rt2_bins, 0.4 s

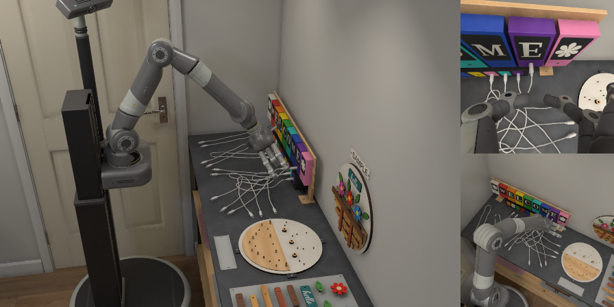R 701 -88 1021, 54 -12 -83, -10 -99 8, 22, tips 0 -24 158, 30 125 156, 0 21 161, -30 124 158. Base. Camera 215 -1890 2144, 13 85 -50, 99 -16 -1

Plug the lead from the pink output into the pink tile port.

0 80 117 128 127 132 70 220 128 128 128 128 128 128 128 128 128 128 128 128 128 128 128
